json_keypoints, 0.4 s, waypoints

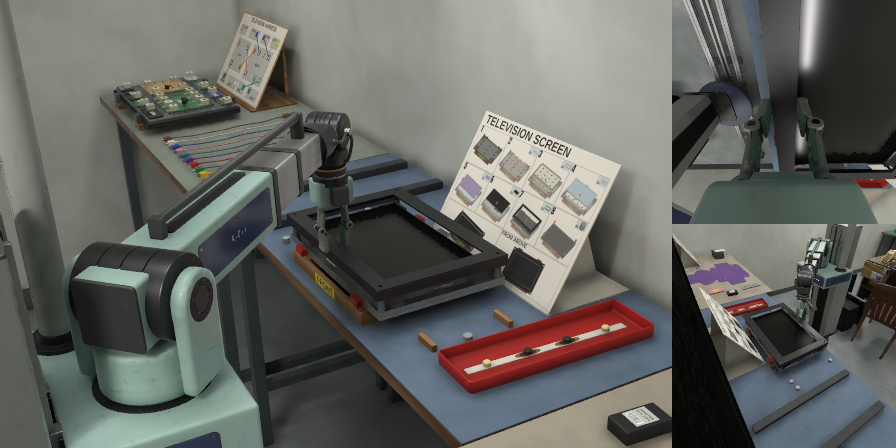R 510 429 904, -1 0 -100, 100 0 -1, 32. Base. Camera -118 -1017 1632, 37 84 -40, 90 -43 -6
{"arm": {"points": [511.1, 429.3, 1024.1, 483.9, 429.1, 904.3, 536.2, 429.3, 903.9]}, "base": [0.0, 0.0, 0.000]}

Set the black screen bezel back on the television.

{"arm": {"points": [509.2, 428.9, 1020.1, 499.1, 428.9, 900.1, 519.1, 428.9, 900.1]}}
